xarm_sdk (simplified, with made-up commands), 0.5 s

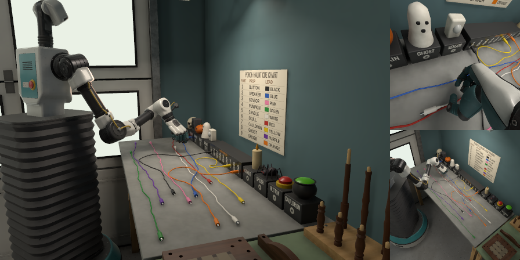R 461 -429 47, 22 18 -96, 1 -98 -18, 9, tips 18 30 106, 18 64 108, 6 43 74, -10 40 66, -22 39 59. Base. Camera -788 -1370 419, 81 55 -19, 56 -83 -2
arm.set_servo_cartesian([460.9, -428.8, 46.6, -169.2, -12.8, -1.6])
arm.set_gripper_position(80)
arm.move_thumb(17.7, 29.8, 106.5)
arm.move_index(17.8, 64.3, 107.9)
arm.move_middle(6.2, 43.4, 74.0)
arm.move_ring(-9.8, 40.0, 65.9)
arm.move_little(-21.6, 39.3, 59.5)
base.move(0.0, 0.0, 0.0)

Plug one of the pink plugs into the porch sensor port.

arm.set_servo_cartesian([461.4, -426.2, 47.7, -169.3, -12.8, -1.6])
arm.move_thumb(17.7, 29.1, 106.8)
arm.move_index(17.8, 64.0, 107.9)
arm.move_middle(6.2, 43.4, 74.4)
arm.move_ring(-9.8, 39.9, 65.8)
arm.move_little(-21.3, 39.3, 59.3)
base.move(-11.1, 41.3, 11.5)
